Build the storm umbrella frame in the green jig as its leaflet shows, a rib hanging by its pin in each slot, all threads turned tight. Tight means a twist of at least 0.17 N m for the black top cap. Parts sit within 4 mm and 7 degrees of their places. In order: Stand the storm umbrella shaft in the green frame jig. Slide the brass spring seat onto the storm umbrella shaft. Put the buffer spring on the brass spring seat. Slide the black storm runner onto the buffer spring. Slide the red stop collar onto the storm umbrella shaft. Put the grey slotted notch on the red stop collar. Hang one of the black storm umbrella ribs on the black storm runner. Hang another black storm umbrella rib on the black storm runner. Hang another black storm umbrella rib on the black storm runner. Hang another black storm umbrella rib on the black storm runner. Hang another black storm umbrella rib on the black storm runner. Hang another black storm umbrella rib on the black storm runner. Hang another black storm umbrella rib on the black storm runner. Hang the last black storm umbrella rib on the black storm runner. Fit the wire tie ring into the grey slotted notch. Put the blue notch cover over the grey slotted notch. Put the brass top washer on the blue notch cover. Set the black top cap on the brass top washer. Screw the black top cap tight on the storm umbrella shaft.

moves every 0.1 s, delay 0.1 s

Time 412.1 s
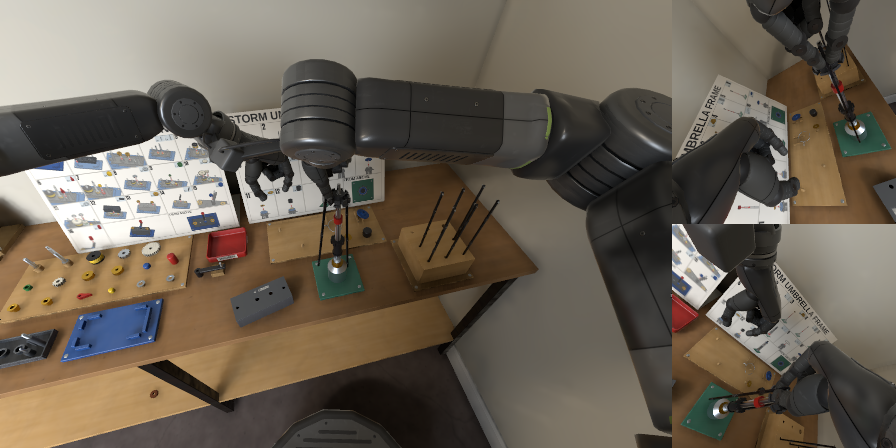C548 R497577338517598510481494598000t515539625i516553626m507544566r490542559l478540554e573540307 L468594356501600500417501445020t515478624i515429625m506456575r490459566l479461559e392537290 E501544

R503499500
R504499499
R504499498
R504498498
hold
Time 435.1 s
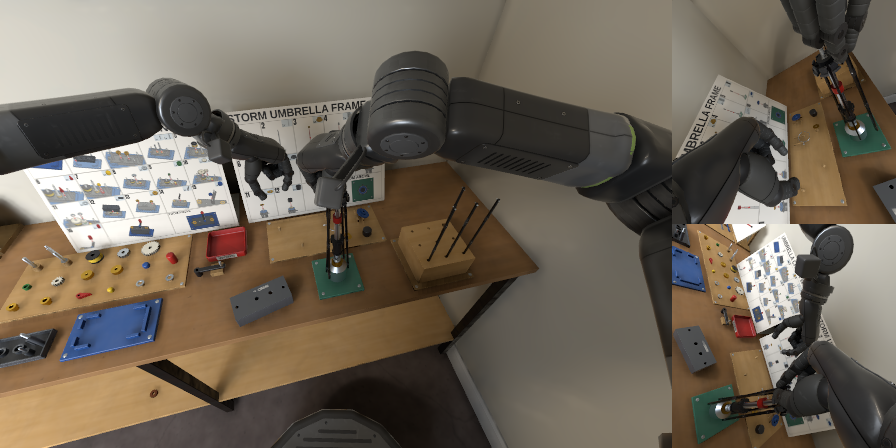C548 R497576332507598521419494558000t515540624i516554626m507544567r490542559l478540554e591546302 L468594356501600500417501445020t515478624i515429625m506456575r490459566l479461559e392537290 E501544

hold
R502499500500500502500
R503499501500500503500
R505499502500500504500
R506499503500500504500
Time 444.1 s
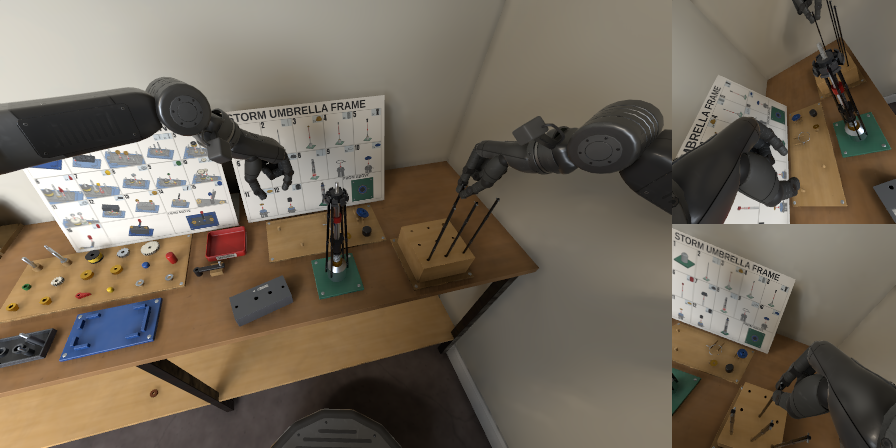C548 R563587351468595502485493599000t515538624i516552626m507544568r490540561l479539555e629559264 L468593356500600500417500445020t515478624i515429625m506456575r490459566l479461559e392537290 E501544

R498462499
R497462499500499500500
R494470499500496499500m500501499r500501499l500501499e495489510
R490481500501493499500e496492508
R484491500501490500500
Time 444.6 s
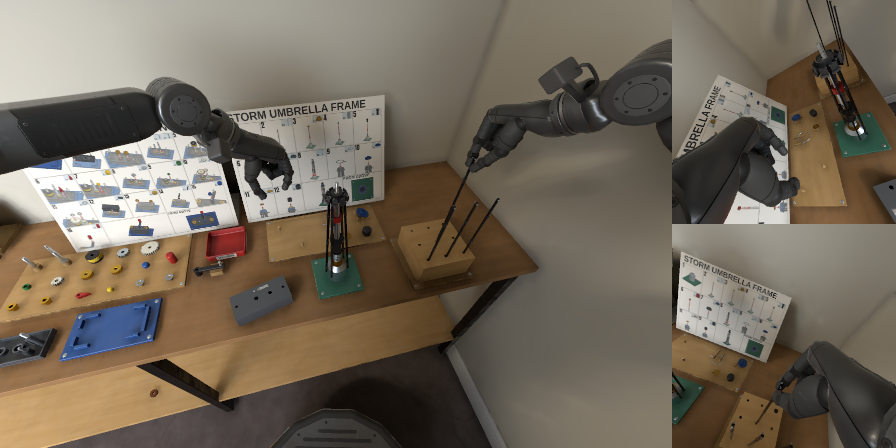C548 R561571351469595501480493598000t515538624i516552626m507544566r490541559l478541554e628554268 L468593356500600500417500445020t515478624i515429625m506456575r490459566l479461559e392537290 E501544

R477498500501486500500
R473500500501483499500
R470501500501481499500
R470501500501480500500
R470501499502480500500
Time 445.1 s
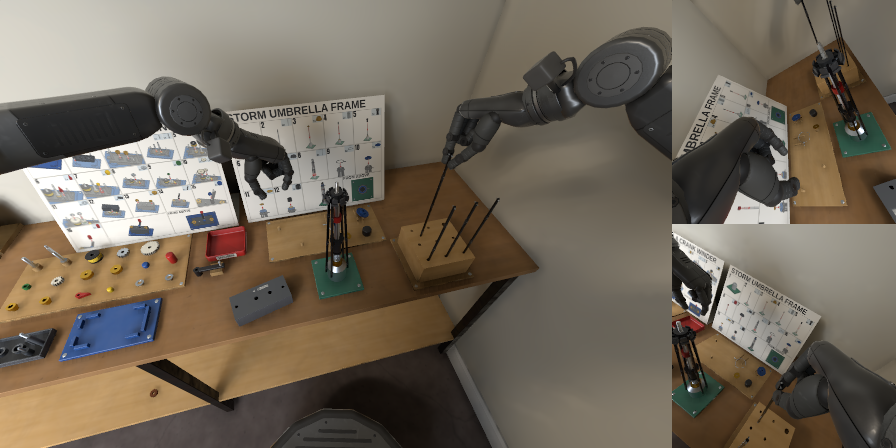C548 R548572351471595493453492588000t515538624i516552626m507545566r490541559l478541553e622555277 L468593356500600500417500445020t515478624i515429625m506456575r490459566l479461559e392537290 E501544

R470501499502481499500
R470501500502481499500
R470501500501481500500
R470501500501481500500
R469501500501480499500e475500522
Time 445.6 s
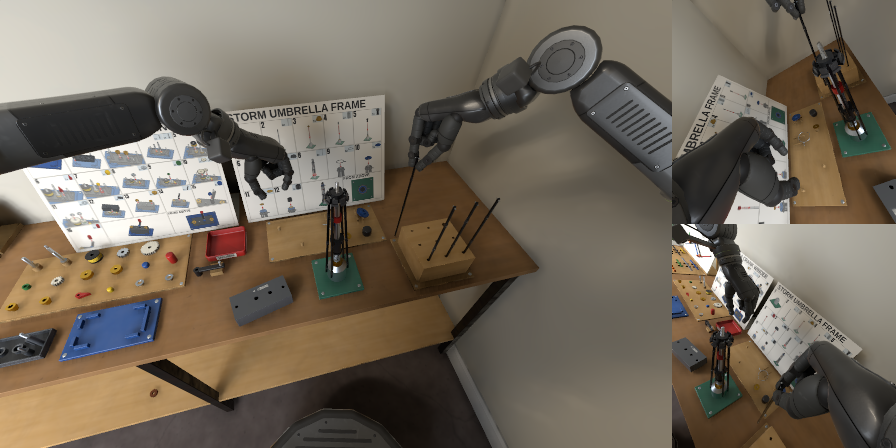C548 R534573351475596486426490567000t515538624i516552626m507545566r490541559l478541553e612557288 L468593356500600500417500445020t515478624i515429625m506456575r490459566l479461559e392537290 E501544

R470501500502481499500e474498522
R470500499502481499500
R471501499502481499500
R470500499501480500500
R469501500501480500500
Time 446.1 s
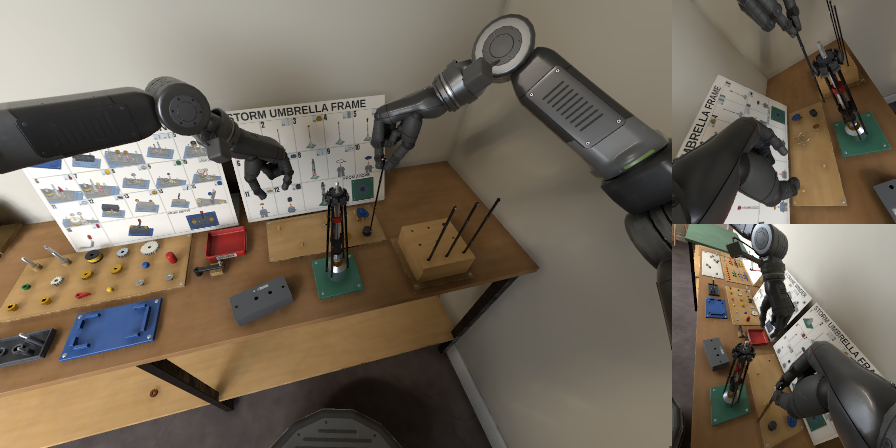C548 R519574351482597481408490538000t515538624i516552626m507545566r490541559l478541553e598557298 L468593356500600500417500445020t515478624i515429625m506456575r490459566l479461559e392537290 E501544

R470501500501481499500
R470501500502481499500
R472501498502481499500
R474502495502481499500
R478502492501482499500
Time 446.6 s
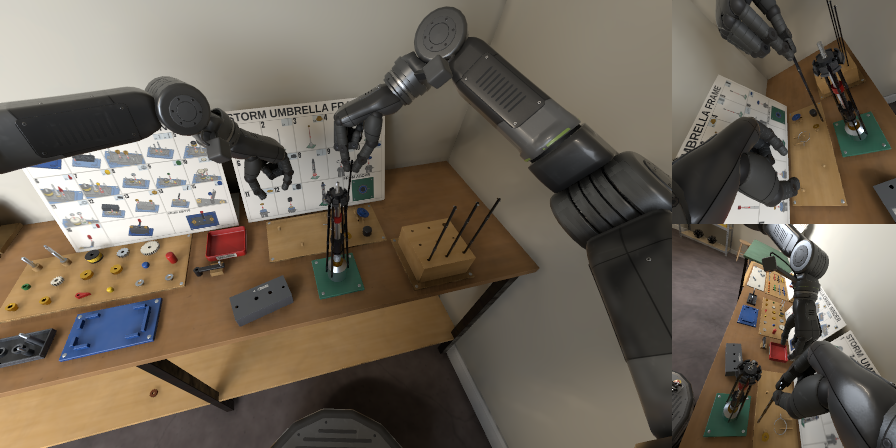C548 R503575350491597479400492502000t515538624i516552626m507545566r490541559l478541553e579556306 L468593356500600500417500445020t515478624i515429625m506456575r490459566l479461559e392537290 E501544

R483502489501484500500
R489501489501488500500t502506499
R494500490501491500500e491497502
R498500493
R501499496500498500500
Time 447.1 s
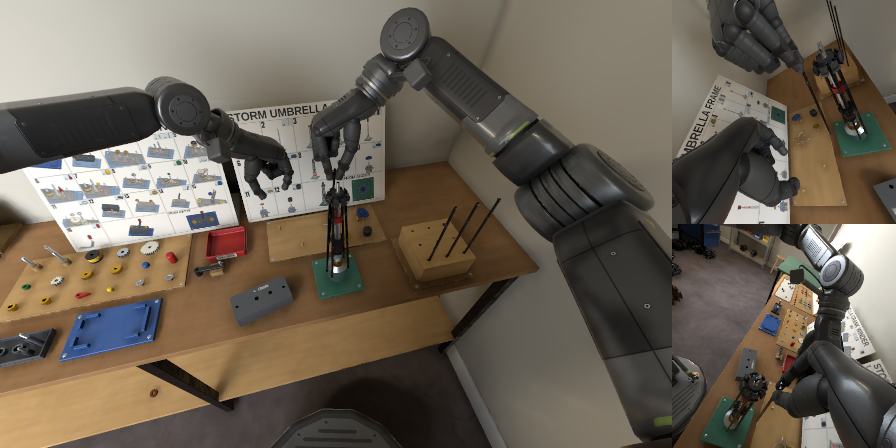C548 R499576346495598479401492485000t516538625i516552626m507545566r490541559l478541553e572555308 L468593356501600500417501445020t515478624i515429625m506456575r490460566l479461559e392537290 E501544

hold
R501499499
hold
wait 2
R502499498
R503499498
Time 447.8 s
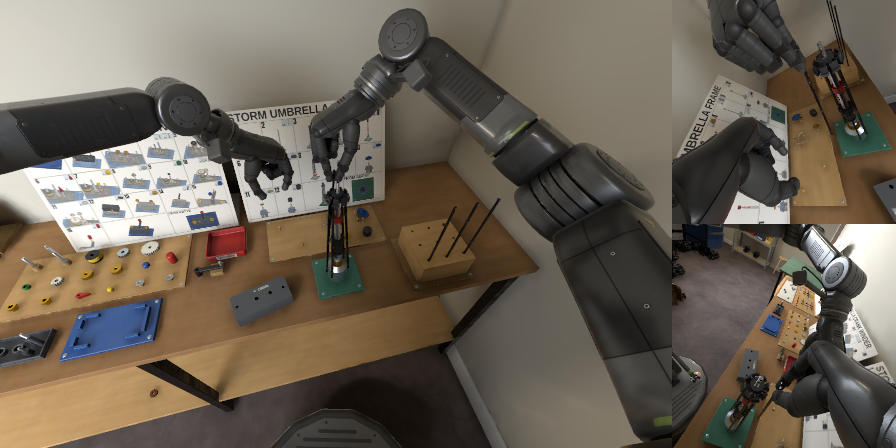C548 R499576346495598478401492485000t516538625i516552626m507545566r490541559l478541553e572555308 L468594356501600500417501445020t515478624i515429625m506456575r490460566l479461559e392537290 E501544

hold
hold
hold
R501498498500500499500
R500498496500500498500
R499498495500501497500
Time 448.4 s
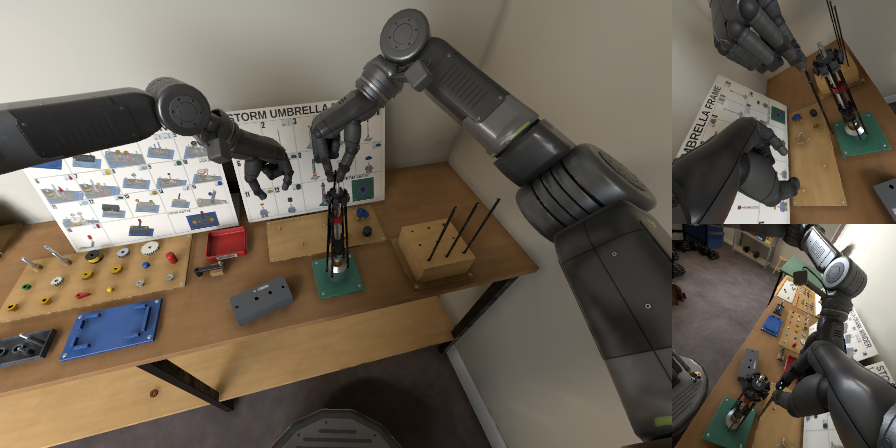C548 R500576346496598478401493485000t516538625i516552626m507545566r490541559l478541553e573555308 L468594356501600500417501445020t515478624i515429625m506456575r490459566l479461559e392537290 E501544

R499499494500501497500
R501498494
hold
R503499497
R503499498
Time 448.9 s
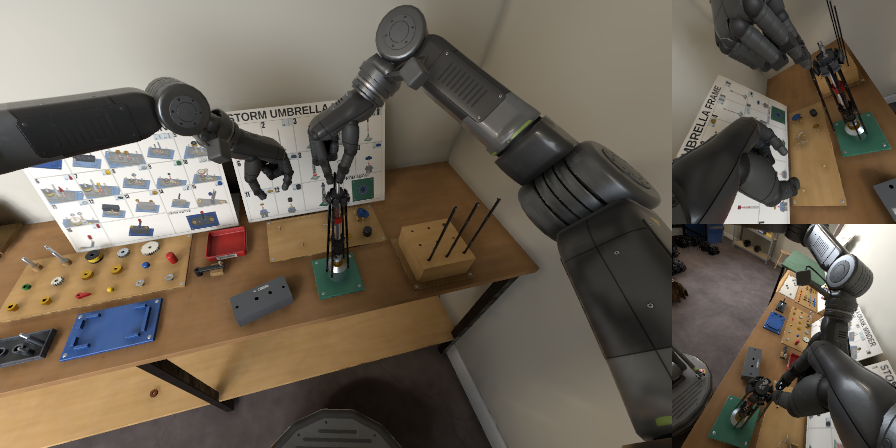C548 R499576344499598478401496486000t516538625i516552626m507545566r490541559l478541553e573555308 L468593356501600500417501445020t515478624i515429625m506456575r490459566l479461559e392537290 E501544

R503499498
R503499498
R502499497
R501499496
R500499496
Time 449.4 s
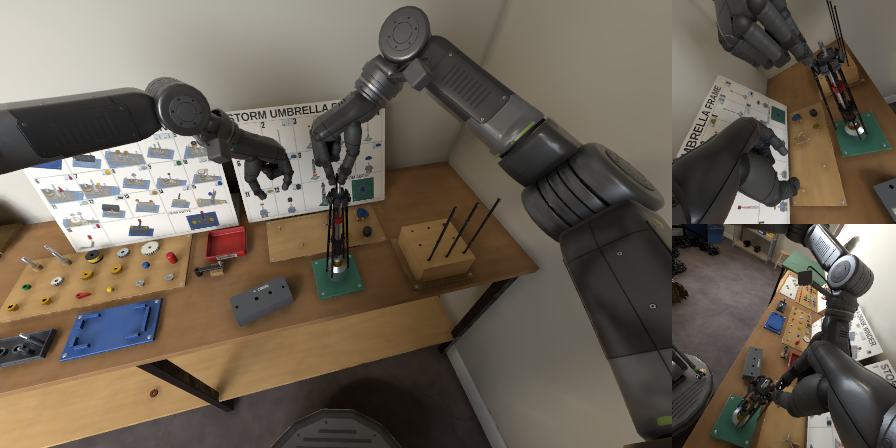C548 R500576343499598478401496486000t516538625i516552626m507545566r490541559l478541553e574555308 L468594356501600500417501445020t515478624i515429625m506456575r490459566l479461559e392537290 E501544

R500499496
hold
hold
hold
hold
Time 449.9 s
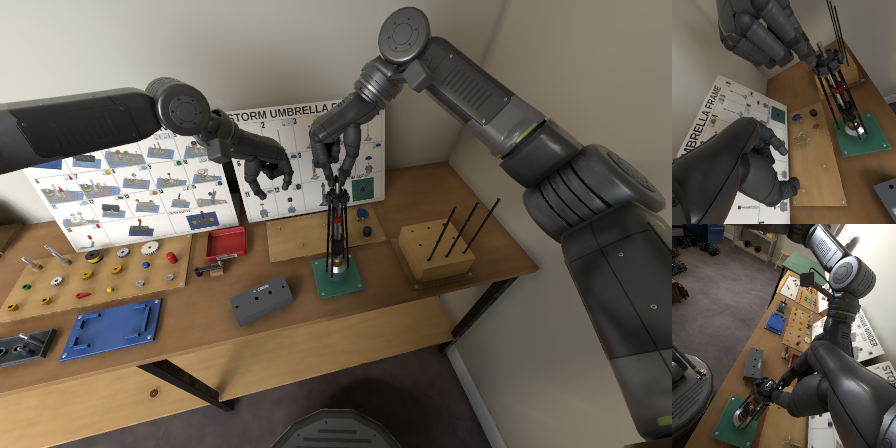C548 R500576342499598478401496486000t516538625i516552626m507545566r490541559l478541553e575555308 L468594356501600500417501445020t515478624i515429625m506456575r490460566l479461559e392537290 E501544

Rt500503499i500497499
Rt500501500i500499500
Rt500499500i500501500
Rt500498500i500501500
Rt500498500i499503500
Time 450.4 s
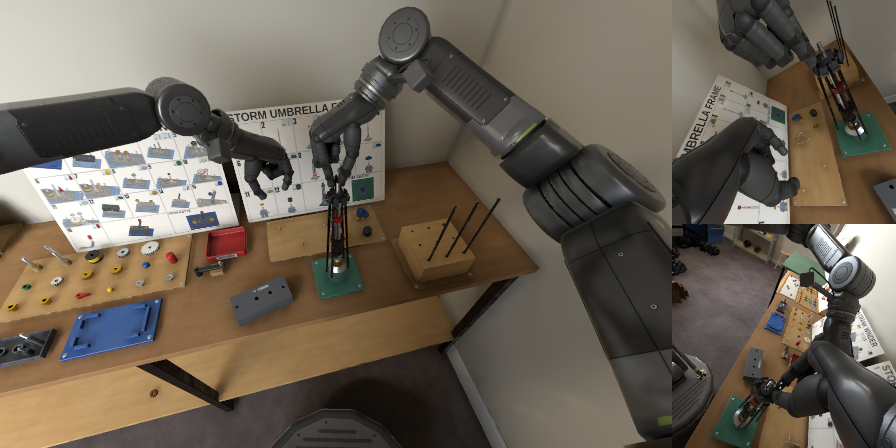C548 R500576343499598478401496486000t515535625i517552626m507545566r490541559l478541553e575555308 L468594356501600500417501445020t515478624i515429625m506456575r490459566l479461559e392537290 E501544

Rt500498499i499506500
Rt501493499i498517501m500499503r500500502l500500502
Rt500494499i498519500m500499505
Rt500497500i499510499m500500506l501498505
Rt499501500i500499499m500500502r500500502l501498503
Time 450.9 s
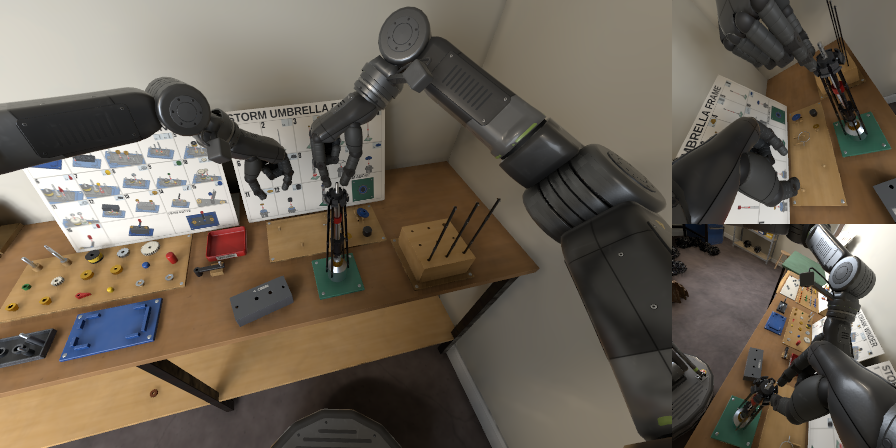C548 R500576343499598478401496486011t516529624i515566626m507544570r490541561l478541555e575555308 L468594356501600500417501445020t515478624i515429625m506456575r490459566l479461559e392537290 E501544

R501497498m499500502r500500502l501499503
R501493498m499500502r500500502
R502488498501501500500t500501500r500500502l500500502
R504485498501503499500m500500502r500500502
R509485498502506499500
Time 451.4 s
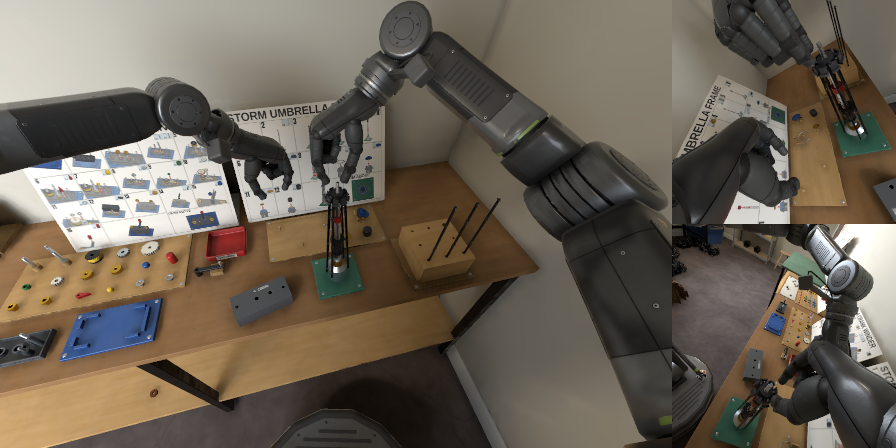C548 R500572342499598479401496487007t515531624i515563626m506544574r490541564l479539560e575553307 L468594356501600500417501445020t515478624i515429625m506456575r490460566l479461559e392537290 E501544

R514488497503510498500r500499501
R519492496505513497500r500499501
R521498495506516497500e533495489
R523502495506518497500r500500501
R524503495506519497500
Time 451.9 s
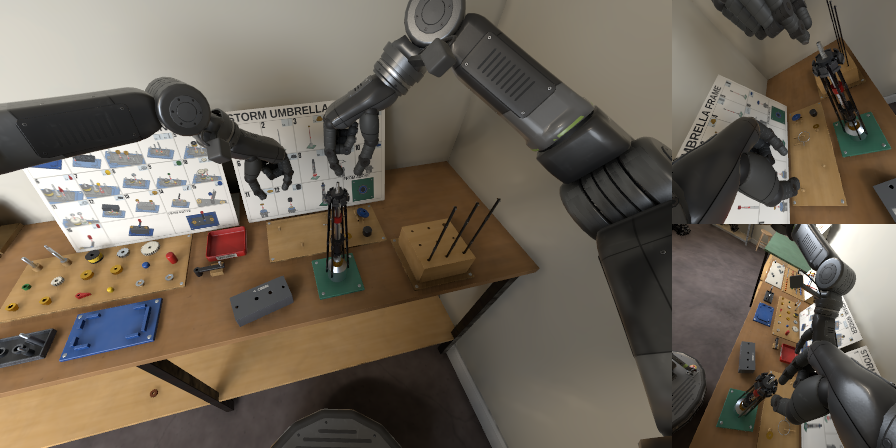C548 R508570341500599486400501507007t515531624i515562626m506544574r490540566l478539560e589551303 L468594356501600500417501445020t515478624i515429625m506456575r490459566l479461559e392537290 E501544

R524502495506519496500
R524502495506519496500
R523503496506518496500
R523503496506518496500
R523503495506519496500
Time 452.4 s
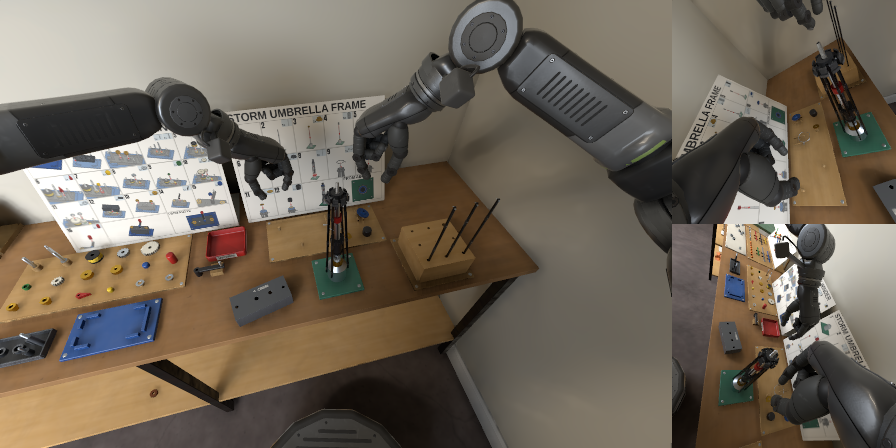C548 R519572340503600496408505539007t515531624i515562626m506544574r490540566l478539560e603550295 L468594356501600500417501445020t515478624i515429625m506456575r490459566l479461559e392537290 E501544

R523503495506519496500
R523503495506518496500
R523502496506518496500
R523502496507519496500e515494486
R522503496507519496500e513493487
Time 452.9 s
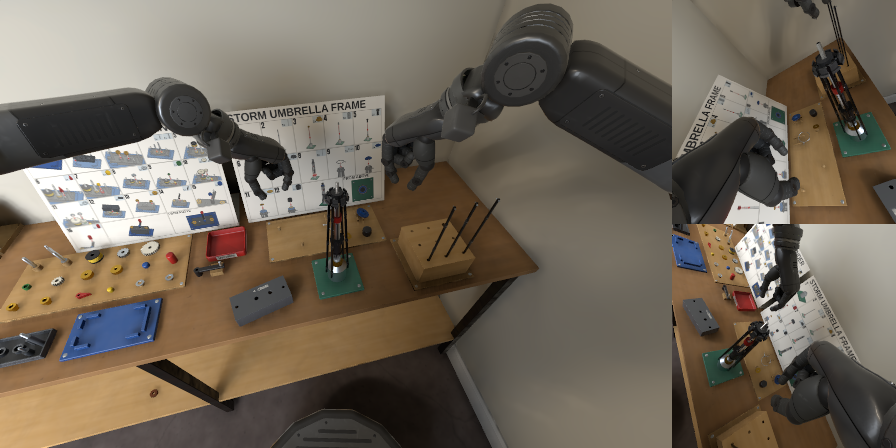C548 R531574339510599504426505567007t515531624i515562626m506544574r490540566l478539560e612548288 L468594356500600500417500445020t515478624i515429625m506456575r490459566l479461559e392537290 E501544

R522503495506519496500
R522503496506519496500
R522503496506518496500
R522503496506518496500
R522503496506518496500
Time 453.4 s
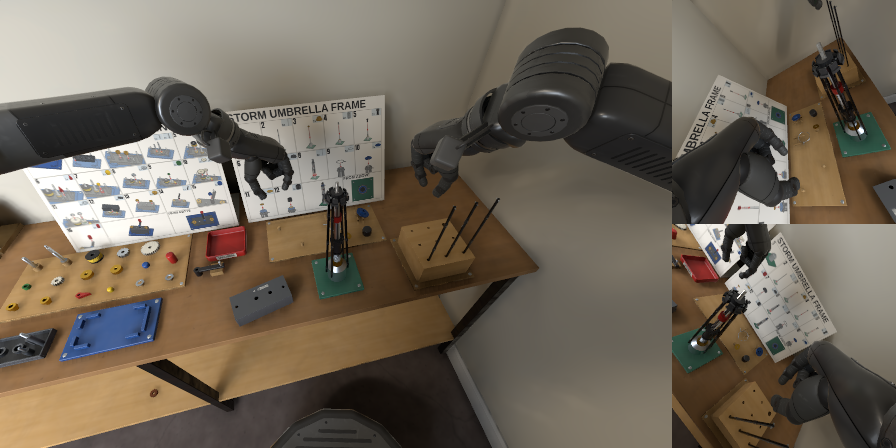C548 R543576338519598511452500588007t515531624i515562626m506544574r490540566l478539560e617547282 L468593356500600500417500445020t515478624i515429625m506456575r490459566l479461559e392537290 E501544

R522504496506518496500
R519505496505516496500
R516507497504514497500
R511508497503510497500
R506507498
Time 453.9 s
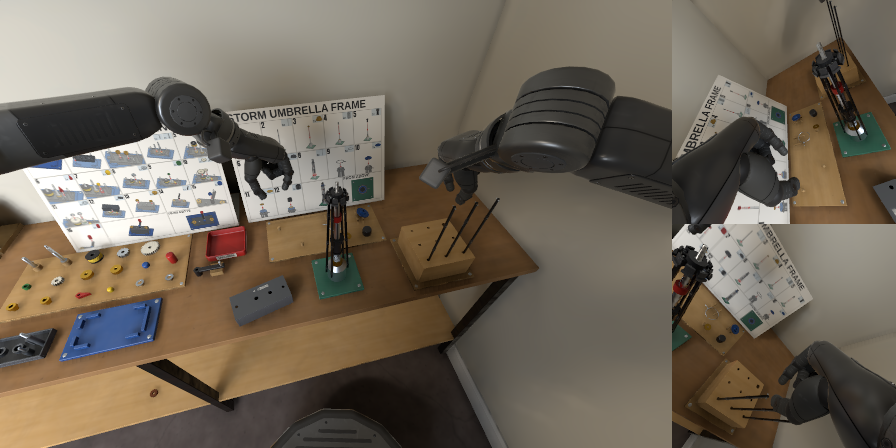C548 R553579336527595513478494597007t515531624i515562626m506544574r490540566l478539560e619547281 L468593356500600500417500445020t515478624i515429625m506456575r490460566l479461559e392537290 E501544

R502504499501502499500
hold
hold
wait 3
R499499499
hold
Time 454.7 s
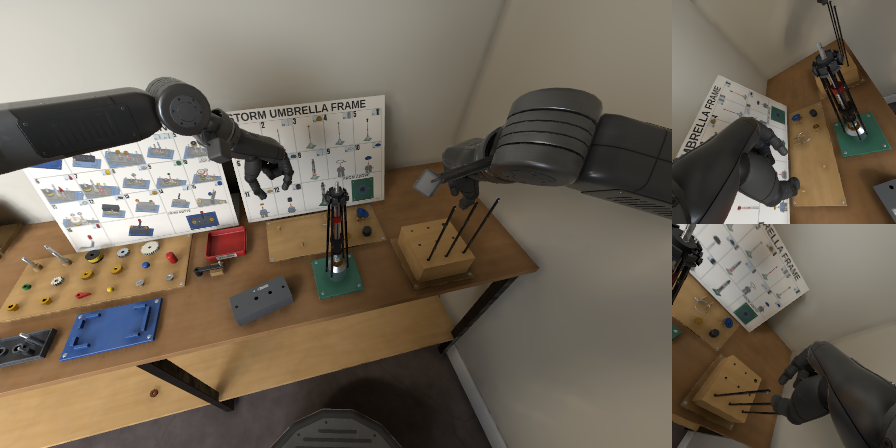C548 R554580336529595513481493598007t515531624i515562626m506544574r490540566l478539560e619548281 L468593356500600500417500445020t515478624i515429625m506456575r490459566l479461559e392537290 E501544

hold
hold
R500502499
R500506499
R500515500
R500520500
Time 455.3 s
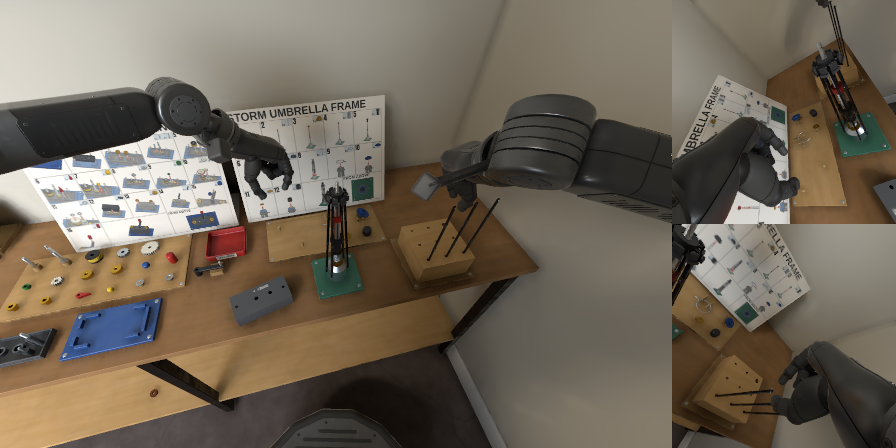C548 R554583336529595513481493598007t515531624i515562626m506544574r490540566l478539560e619549281 L468593356500600500417500445020t515478624i515429625m506456575r490460566l479461559e392537290 E501544

R500520500e501507499
R500515501
R500508500
hold
hold
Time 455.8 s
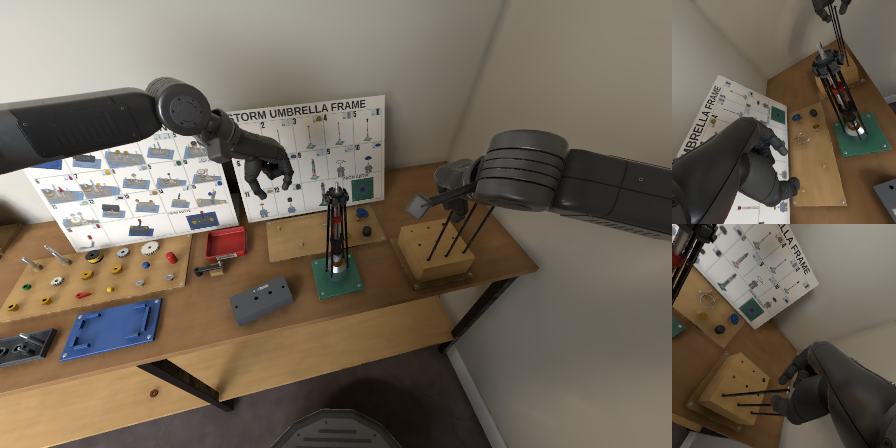C548 R554590337529595513481493598007t515531624i515562626m506544574r490540566l478539560e619552281 L468593356500600500417500445020t515478624i515429625m506456575r490459566l479461559e392537290 E501544

Rt500503500i500496500
Rt500505500i501494500
Rt500505500i501493500
Rt500505500i501493500
Rt500505500i501494500
Rt500505500i501495499
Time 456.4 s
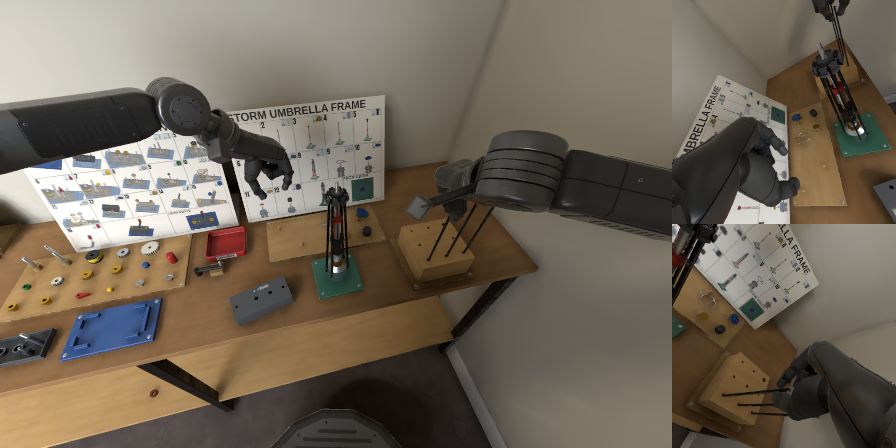C548 R554590337529595513481493598000t515537625i516555626m506544574r490540566l478539560e619552281 L468593356500600500417500445020t515478624i515429625m506456575r490459566l479461559e392537290 E501544

Rt500502500
Rt501505498i501494498m500500499r500500499l500500499
Rt501508497i501494498m500500497r500500497l501500497
Ri500496499
Rt501508498m500500497r500500497
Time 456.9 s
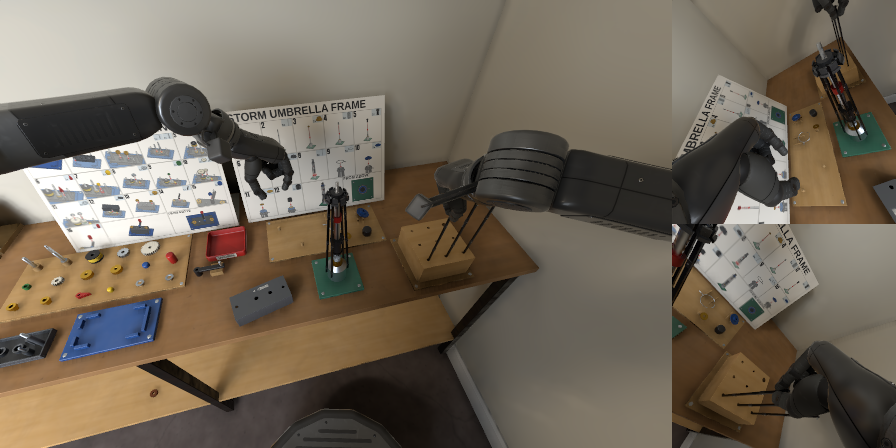C548 R554590337529595513481493598000t515536625i517550625m506544572r490540564l479539558e619552281 L468593356500600500417500445020t515478624i515429625m506456575r490460566l479461559e392537290 E501544

Rm500500497r500500497l500500497
R500495499
R500490499m500500497r500501497
R500480499i501495498m500500497l500501498
R499469499
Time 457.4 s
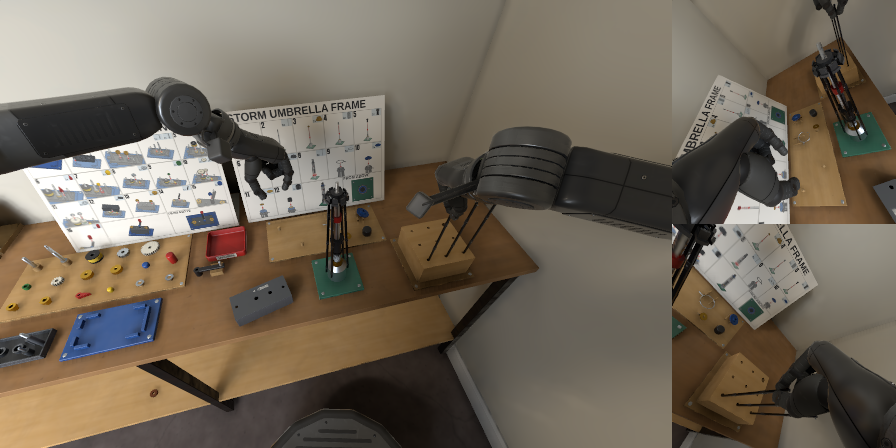C548 R554588337529595513481493598000t515537625i517552626m506544568r490541560l479539555e619551281 L468593356500600500417500445020t515478624i515429625m506456575r490459566l479461559e392537290 E501544

R499463499
R499462499499499500500
R497470498499497500500
R493480497500494500500
R488491496500490500500e499494500
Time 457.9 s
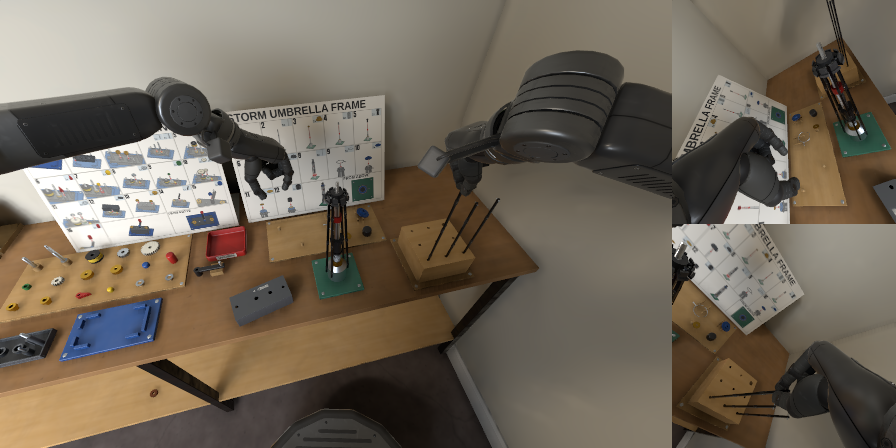C548 R553572337529595513478494597000t515536625i517550625m506544566r490541559l478540554e618544282 L468593356500600500417500445020t515478624i515429625m506456575r490460566l479461559e392537290 E501544

R483497495499485501500
R480501494499482501500
R478502493499481501500
R478501493499481501500
R477501494499481501500
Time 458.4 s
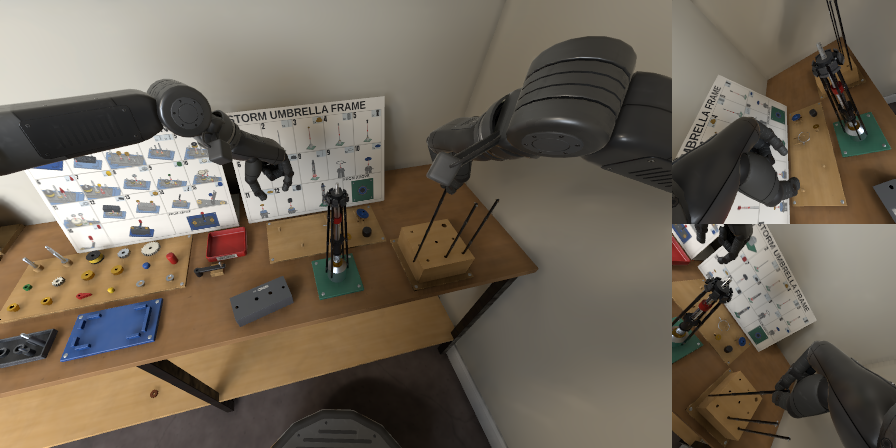C548 R542572335523595519450495586000t515536625i517550625m506544566r490541559l478540554e617545282 L468594356500600500417500445020t515478624i515429625m506456575r490459566l479461559e392537290 E501544

R478502494499481501500
R478502494499481501500
R478501494499480501500
R478501493498480501500
R478501493498480502500
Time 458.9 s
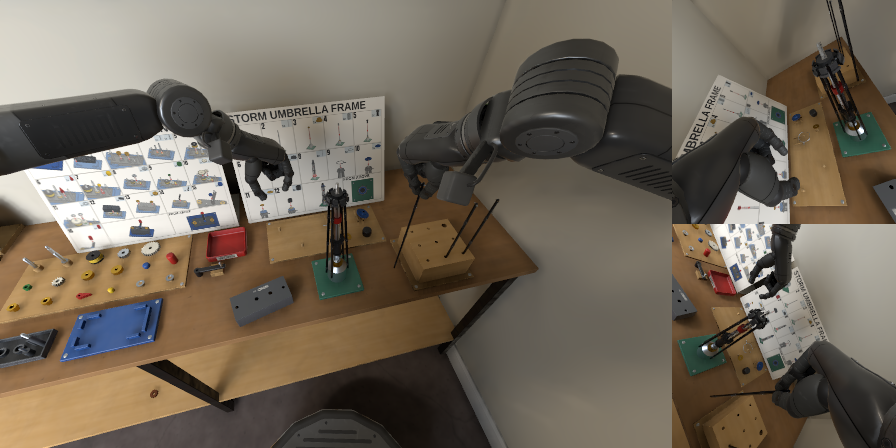C548 R532573332515596523426496567000t515536625i517550625m506544566r490541559l478540554e615548285 L468594356500600500417500445020t515478624i515429625m506456575r490459566l479461559e392537290 E501544

R478501494499481502500e494502506
R478501494499481501500
R478501494499481501500
R478501494499480501500
R478502494499480501500
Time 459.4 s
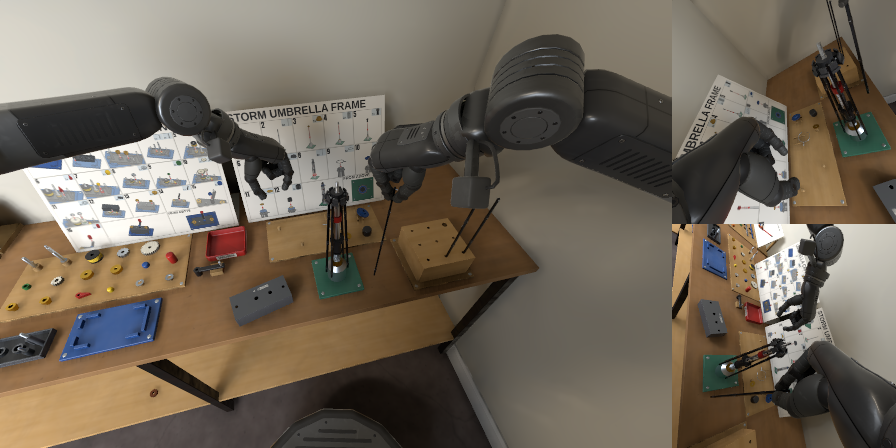C548 R520574330506597525408495539000t515536625i517550625m506544566r490541559l478540554e612549288 L468593356500600500417500445020t515478624i515429625m506456575r490460566l479461559e392537290 E501544

R478502494499481501500
R478501495499481501500
R479501496499481501500
R480501499498481501500
R483502503498482501500
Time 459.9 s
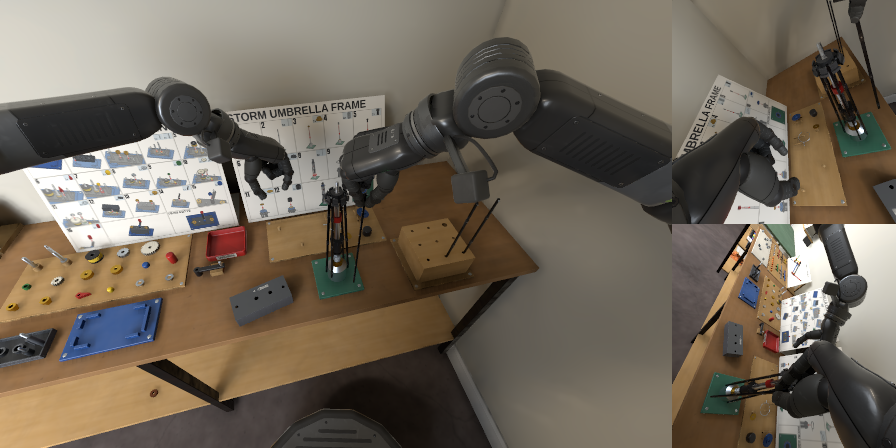C548 R509575328496597523400495506000t515536625i517550625m506544566r490541559l478540554e604552295 L468593356500600500417500445020t515478624i515429625m506456575r490459566l479461559e392537290 E501544

R485502506499483501500
R489501507500487501500
R493500505500491501500
R497500503500495501500
R499499501500498500500
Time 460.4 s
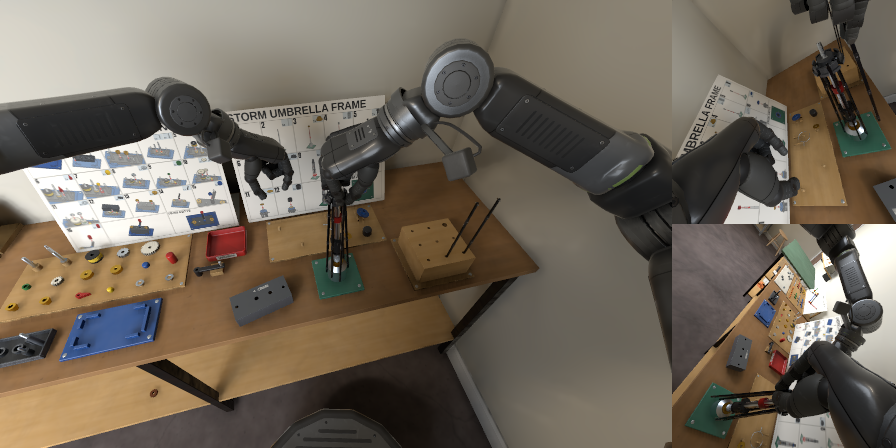C548 R503576330490598520402493483000t515536625i517550625m506544566r490541559l478540554e598555299 L468594356500600500417500445020t515478624i515429625m506456575r490459566l479461559e392537290 E501544

hold
hold
hold
hold
hold
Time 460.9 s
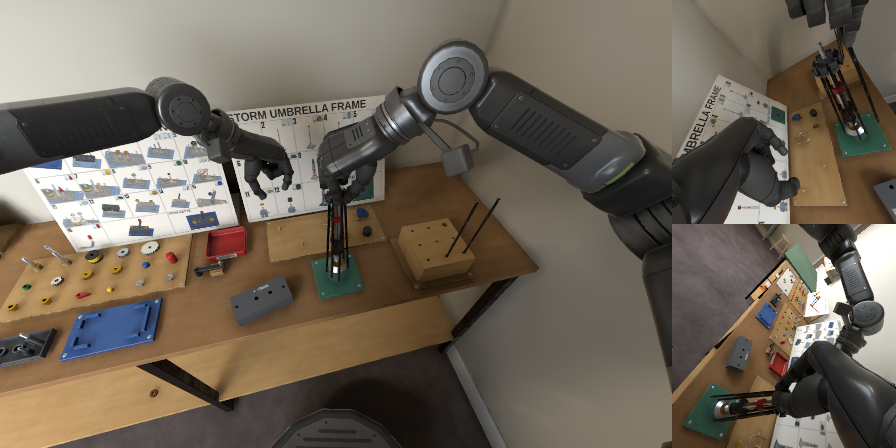C548 R502576331490598520402494482000t515536625i517550625m506544566r490541559l478540554e597555299 L468593356501600500417501445020t515478624i515429625m506456575r490459566l479461559e392537290 E501544

R502499499
hold
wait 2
R500499500
R499499501
R498499503499500501500e498497501
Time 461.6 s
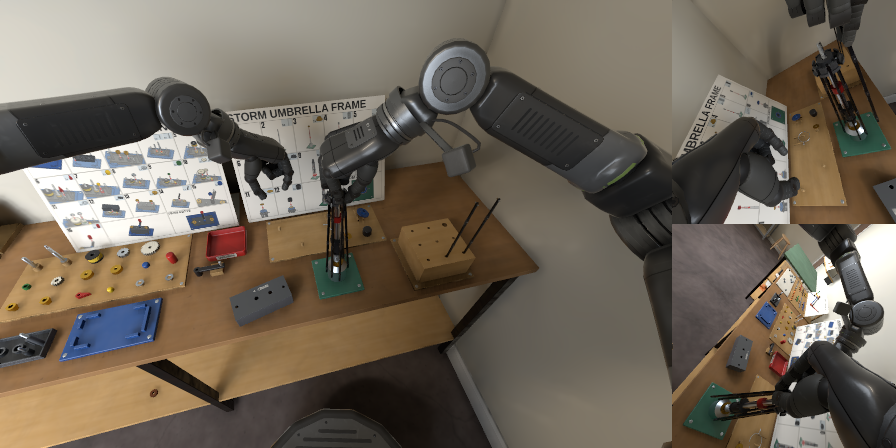C548 R503576331490598520402494482000t515536625i517550625m506544566r490541559l478540554e597555299 L468593356500600500417500445020t515478624i515429625m506456575r490459566l479461559e392537290 E501544

R498499504e497498502
R498498503
R499499501
R499498501
R499499500
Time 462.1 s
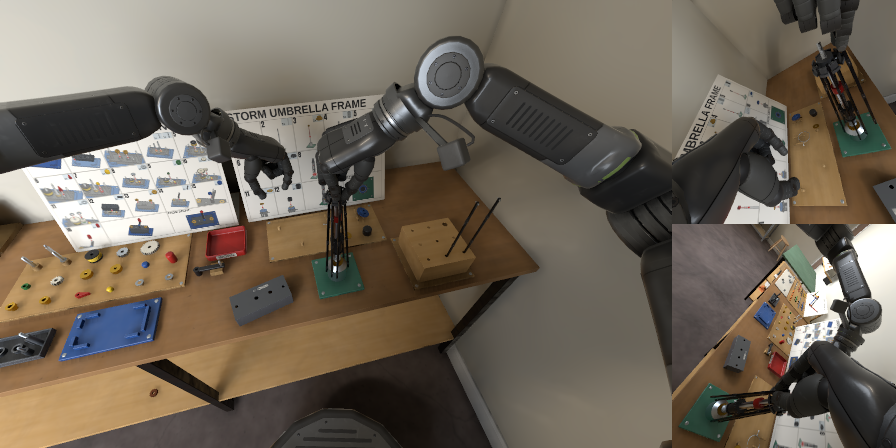C549 R502576333489598519402493482000t515536625i517550625m506544566r490541559l478540554e596554300 L468593356500600500417500445020t515478624i515429625m506456575r490459566l479461559e392536290 E501544

R498499499
R498499499
R499499500
R501499502
R501499502
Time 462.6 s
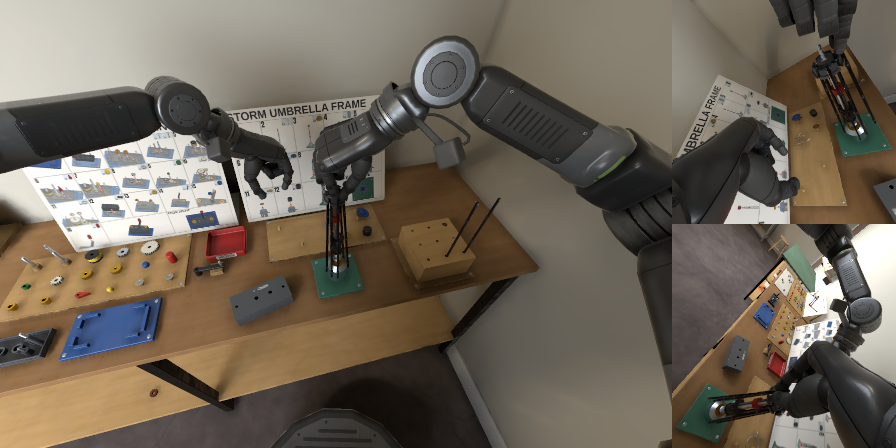C548 R501576333489598519402493482000t515536625i517550625m506544566r490541559l478540554e595554300 L468593356500600500417501445020t515478624i515429625m506456575r490459566l479461559e392537290 E501544

R501499502
hold
hold
R501499499
hold
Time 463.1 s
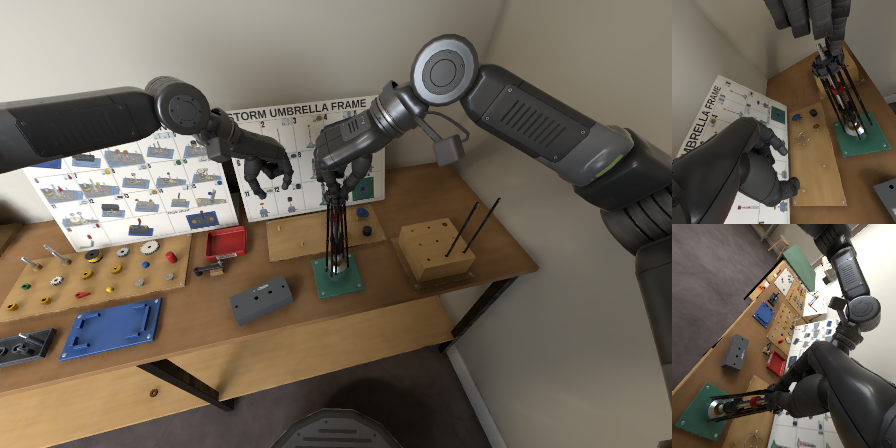C548 R501576334489598519402493482000t515536625i517550625m506544566r490541559l478540554e595555300 L468593356500600500417500445020t515478624i515429625m506456575r490459566l479461559e392537290 E501544

hold
Rt501504499i500499500
Rt500499500i500501500
hold
Rt500498500i500501500
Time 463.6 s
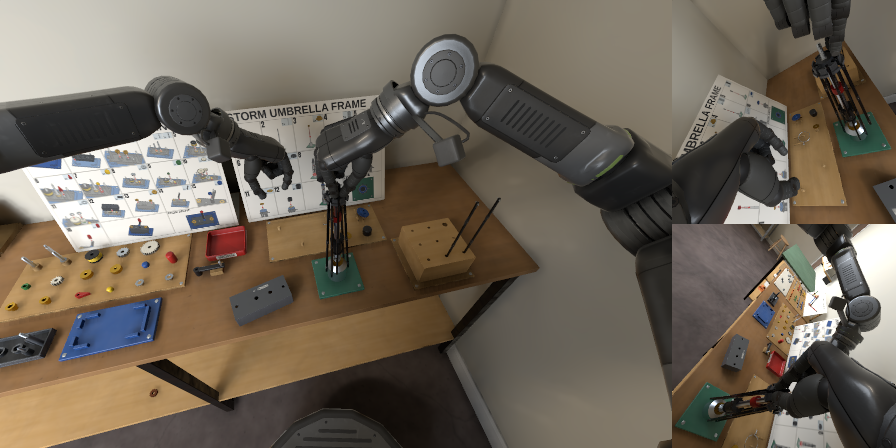C548 R501576334489598519402493482000t515535625i517551625m506544566r490541559l478540554e595555300 L468593356500600500417500445020t515478624i515429625m506456575r490459566l479461559e392537290 E501544

Rt500499500i499503501
Rt500498499i499505501
Rt501494499i498516501m500500503r500500502l500500502
Rt500493499i498513500m500500505r500498503l500500503
Rt500496499i499509499m500500506r500498503l500500503
